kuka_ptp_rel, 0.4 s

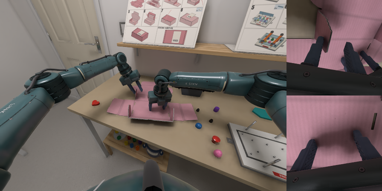R joints 95 20 -101 88 -92 76 -124, 508 -46 16, 14 3 -99, 21 -98 0, 70. L joints 89 20 -86 55 109 -79 31, 600 75 67, -2 -43 -90, -4 -90 43, 40. Torso joints 251. Base. Camera 113 6 411, 79 6 -62, 7 -100 0

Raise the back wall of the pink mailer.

R: GRIP(71.3)
L: PTP_REL {A1 -2.16, A2 -3.99, A3 -0.12, A4 -1.74, A5 -1.68, A6 2.58, A7 1.38}
